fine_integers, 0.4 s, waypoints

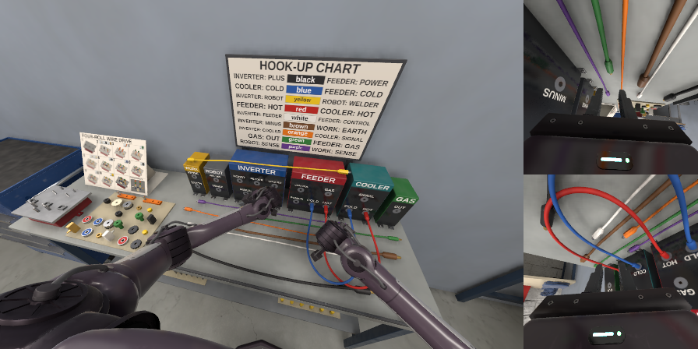R 531 -162 1019, 51 -42 -75, 63 78 -1, 29. L 582 282 962, 8 72 -69, -100 6 -6, 29. Base. Camera 137 27 1607, 71 24 -66, 32 -95 0
53145,-16189,101891,8125,23069,-3160,2857,58198,28157,96182,-16960,17507,6583,2858,0,0,0

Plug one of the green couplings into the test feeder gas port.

53185,-16225,101691,8074,22903,-3186,2857,59704,27479,94608,-17358,16761,7107,2858,12,4,2
